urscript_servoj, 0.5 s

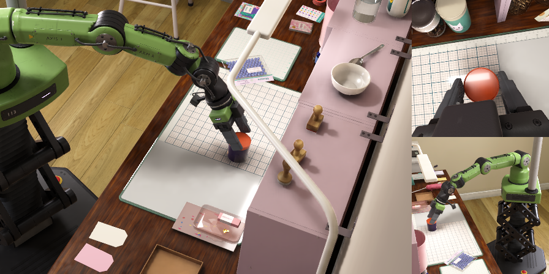R joints -43 80 -5 38 5 33 14, 550 418 80, 46 22 -86, 43 -90 0, 60. Torso joints 214. Camera 1340 -579 1431, -46 50 -73, 69 72 6
servoj([-0.7452, 1.3953, -0.0786, 0.6673, 0.0897, 0.5717, 0.2386])
rq_move(93)
set_torso([0.214])

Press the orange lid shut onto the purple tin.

servoj([-0.7416, 1.3843, -0.0743, 0.6790, 0.0852, 0.5861, 0.2370])
rq_move(28)
